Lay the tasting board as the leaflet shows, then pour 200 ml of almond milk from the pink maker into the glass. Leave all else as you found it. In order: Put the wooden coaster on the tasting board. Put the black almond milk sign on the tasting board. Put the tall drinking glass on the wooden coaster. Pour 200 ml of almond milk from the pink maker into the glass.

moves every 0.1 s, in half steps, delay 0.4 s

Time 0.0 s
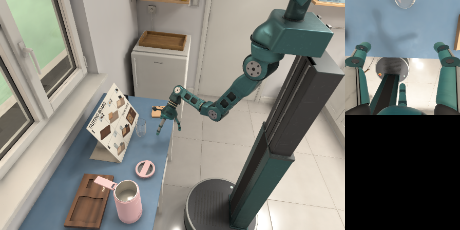C542 R505746489487599498559509580148t500416653i573542653m427542653e569684458

hold
R507504512507490500500
R516508531517476499500
R527512551524462499500
R534514565532448499500
R540512571533438497500
R542508572532436494500
R543502573530434493500
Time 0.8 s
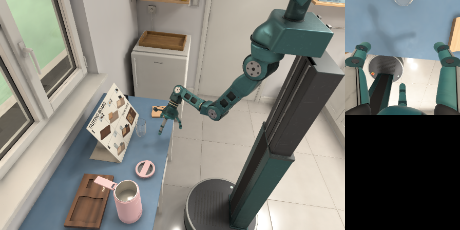C542 R507747494487599505549502587148t500416653i573542653m427542653e569683459

R544496571529432492500
R547490571525432490500
R549486572524434489500
R551480576522432488500
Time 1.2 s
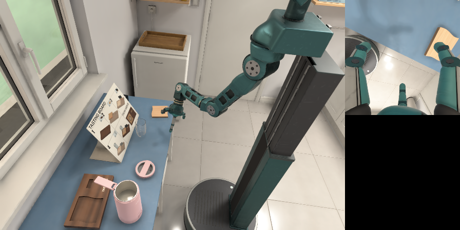C542 R516749510483596522506479598148t500416653i573542653m427542653e568682463

R553474577522432488500
R557468574521432485500
R560462574520432484500
R560456574516432482500
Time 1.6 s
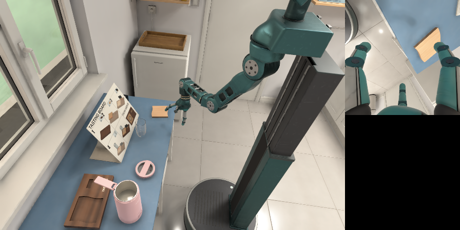C542 R526747526475593528457464583148t500416653i573542653m427542653e569680469

R563452572515432481500
R564450567513432480500
R564448563510430480500
R563442557507430478500
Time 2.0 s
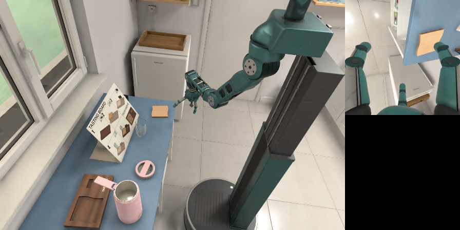C542 R538739542470592527420461545148t500416653i573542653m427542653e571677474

R565440551504430479500
R563442546502430478500
R563440543500432478500
R561440539500432478500
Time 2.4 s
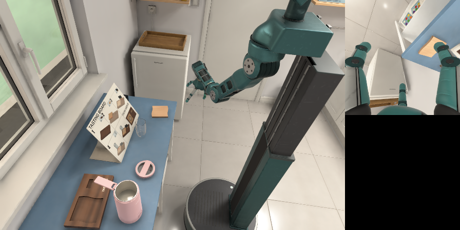C542 R552729556471594518404472495148t500416653i573542653m427542653e574674481

R561440539499430480500
R558438540499430480500
R557438541501434479500
R550446537503444481500
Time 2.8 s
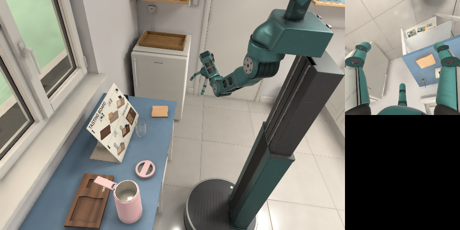C542 R564717564479597508413485453148t500416653i573542653m427542653e578670489

R539458528503456485500
R522474517502472489500
R510490506
R502498501
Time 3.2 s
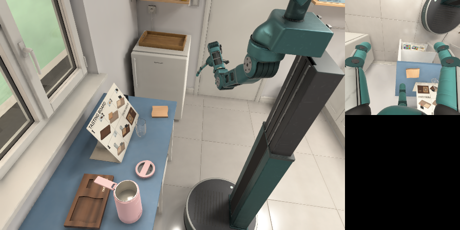C542 R579703574494600499451496413148t500416653i573542653m427542653e582664496

hold
hold
hold
B501500501
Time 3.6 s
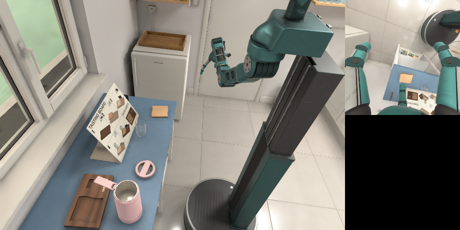C542 R583698577500600500466500406148t500416653i573542653m427542653e584661498

B505500510
B513500524
B522501540
R488500500 B529501554
B535502563
R492500497 B538502569
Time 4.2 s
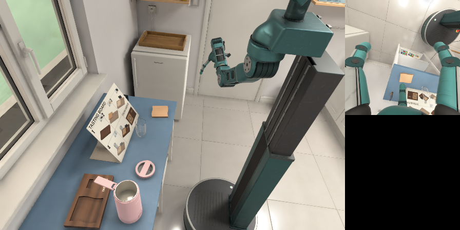C542 R582698577500600500466500406148t500416653i573542653m427542653e583661498

R498500496500498500500 B539503570
B537502567
B533502559
R504498500 B527502549
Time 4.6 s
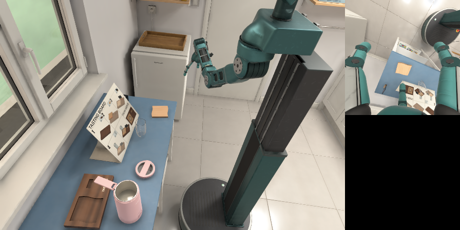C542 R548698572500600500481500402148t500416653i573542653m427542653e562661495

B520501537
R506498502 B512501519
R508498503
R509498504
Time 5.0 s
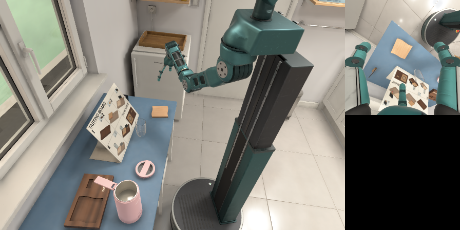C542 R505698557500600500502500400148t500416653i573542653m427542653e534661484

hold
R502500501
R497500498500502500500
hold
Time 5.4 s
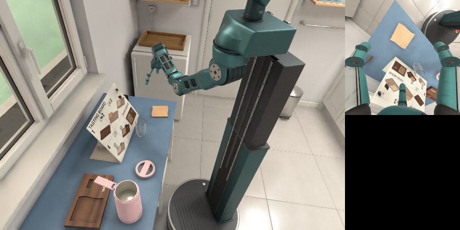C542 R490698550501600500509500400148t500416653i573542653m427542653e525661479

R498500499
R502500501
hold
hold
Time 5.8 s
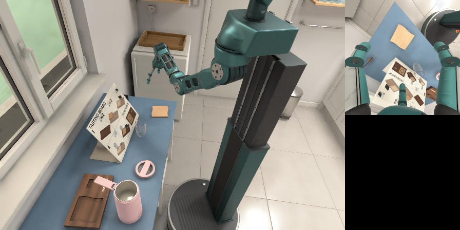C542 R492698551500600500508500400148t500416653i573542653m427542653e525661480

R498502499
R498508499e500510500
R500520500e500520500
R500530500e500532500
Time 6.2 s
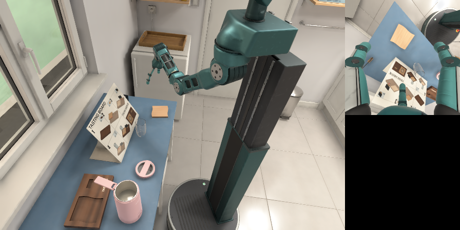C542 R491698551500600500508500400148t500416653i573542653m427542653e525661480

R500538500e500540500
R500548500e501546498
R500556500e502546497
R501550498e501544498
